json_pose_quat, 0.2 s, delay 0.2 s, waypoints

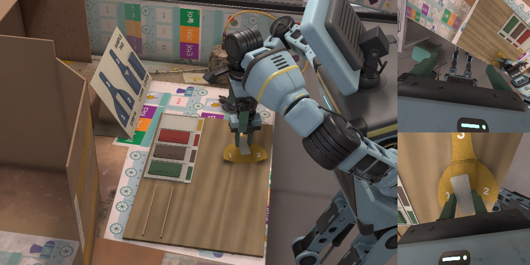R 287 -353 834, 0 1 -100, -100 -1 0, 35. L 433 68 1326, 0 0 -100, 0 -100 0, 110. Base. Camera 735 1190 2251, -13 -75 -65, -99 16 3
{"right": {"position": [0.287, -0.353, 0.834], "rotation": [0.005, -0.712, 0.702, 0.004], "gripper": 0.035}, "left": {"position": [0.433, 0.068, 1.326], "rotation": [0.001, 1.000, 0.001, 0.000], "gripper": 0.110}, "base": [0.000, 0.000, 0.000]}

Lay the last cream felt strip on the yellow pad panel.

{"right": {"position": [0.275, -0.366, 0.814], "rotation": [0.001, -0.671, 0.742, 0.006], "gripper": 0.031}, "left": {"position": [0.433, 0.069, 1.325], "rotation": [0.000, 1.000, 0.001, 0.000]}, "base": [0.001, 0.000, 0.000]}
